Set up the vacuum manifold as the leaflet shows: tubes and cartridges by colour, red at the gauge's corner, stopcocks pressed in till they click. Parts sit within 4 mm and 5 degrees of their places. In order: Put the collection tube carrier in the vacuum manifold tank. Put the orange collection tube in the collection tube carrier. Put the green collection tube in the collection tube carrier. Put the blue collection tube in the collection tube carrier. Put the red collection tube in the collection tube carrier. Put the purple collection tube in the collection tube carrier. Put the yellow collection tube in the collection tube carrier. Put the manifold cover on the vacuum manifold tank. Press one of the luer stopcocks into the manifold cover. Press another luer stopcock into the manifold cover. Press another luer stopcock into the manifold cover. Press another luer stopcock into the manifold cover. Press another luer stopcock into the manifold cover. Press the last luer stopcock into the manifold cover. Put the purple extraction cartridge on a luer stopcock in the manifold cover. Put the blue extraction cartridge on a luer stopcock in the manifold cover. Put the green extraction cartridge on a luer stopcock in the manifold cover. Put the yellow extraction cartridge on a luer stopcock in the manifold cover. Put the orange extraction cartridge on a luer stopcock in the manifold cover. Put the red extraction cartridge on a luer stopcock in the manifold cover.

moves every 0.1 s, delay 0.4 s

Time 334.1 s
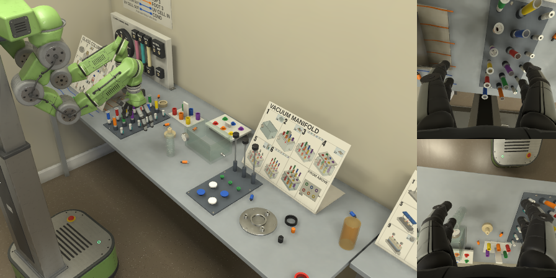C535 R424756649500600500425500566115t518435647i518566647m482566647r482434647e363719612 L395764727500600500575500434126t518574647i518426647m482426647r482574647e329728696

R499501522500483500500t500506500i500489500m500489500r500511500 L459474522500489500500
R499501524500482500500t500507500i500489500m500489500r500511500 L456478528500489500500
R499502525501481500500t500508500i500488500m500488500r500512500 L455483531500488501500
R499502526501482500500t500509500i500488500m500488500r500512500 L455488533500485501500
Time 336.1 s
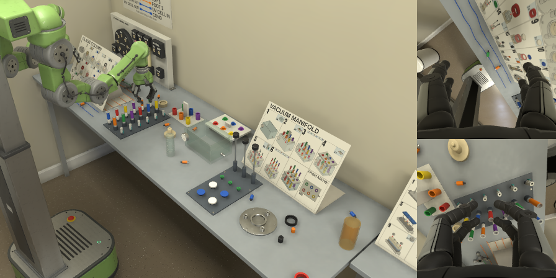C535 R424763708500600499411500454028t518478646i518522647m482522647r482478647e383716646 L305743776501600499597499523126t518574647i518426647m482426647r482574647e291706706

R501503522501486500500 L444493503500485501500
R501502514501491500500 L444493499500486501500
R500501508501494499500 L444492495501487501500
L445491491501489501500
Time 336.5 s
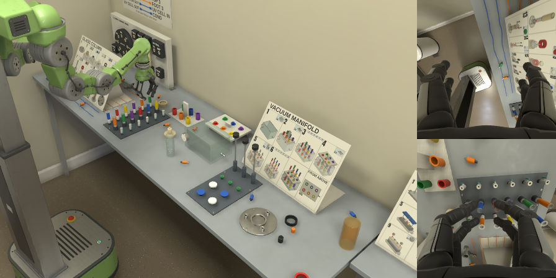C535 R424765722500600499427499432028t518478646i518522647m482522647r482478647e387711657 L282741781501600499590500544126t518574647i518426647m482426647r482574647e284703708

L445491489500489501500
L446491488500487501500
L446492486500485500500
L447492485500484500500
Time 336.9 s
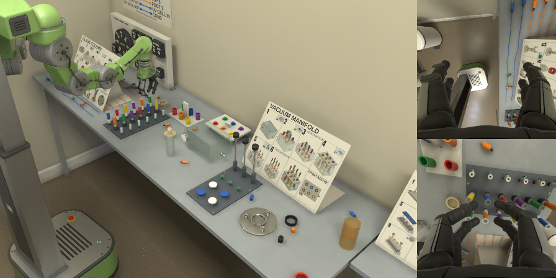C535 R424766728500600499436500423028t518478646i518522647m482522647r482478647e388709660 L261739781501600500581500559126t518574647i518426647m482426647r482574647e278701710

L447491484500484501500
L447491483500484501500
L448491482500485501500
L452492482500487501500
